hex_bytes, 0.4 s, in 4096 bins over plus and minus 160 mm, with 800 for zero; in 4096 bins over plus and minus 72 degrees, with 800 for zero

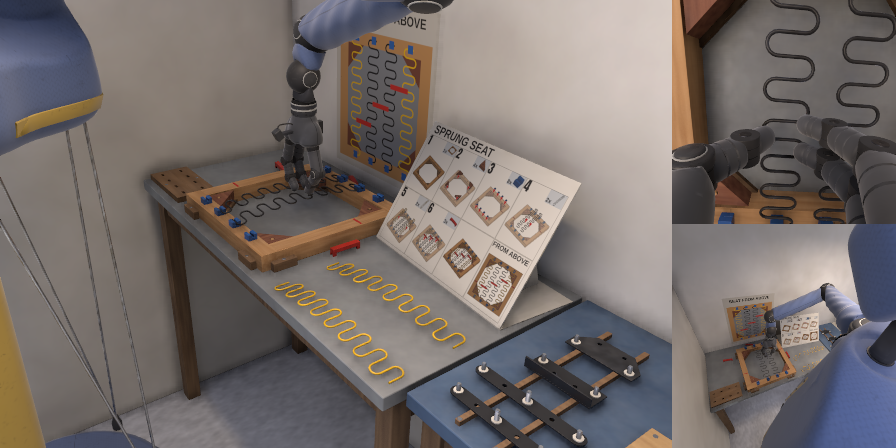R -75 596 1409, -1 100 1, -58 -1 81, 19, tips 0 -21 176, 15 22 178, -15 21 177. Base. Camera 696, 0 45 89, 100 0 0

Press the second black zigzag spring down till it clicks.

8097FD83A7FC7EE800D91800800800800800800800800800800800800
